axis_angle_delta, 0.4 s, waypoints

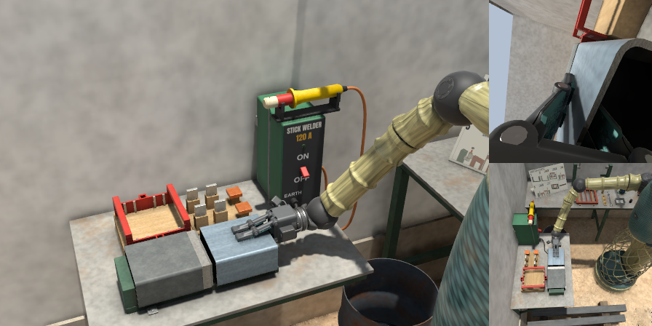R 819 67 103, 11 99 -3, -1 -3 -100, 3. Base. Camera -184 552 1049, 75 -37 -55, -45 -89 -1

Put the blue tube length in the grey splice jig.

position: 0.1 1.0 0.3; rotation: 0.99 -0.08 -0.06 0.5; gripper: 0.0
base: 0.0 0.0 0.0
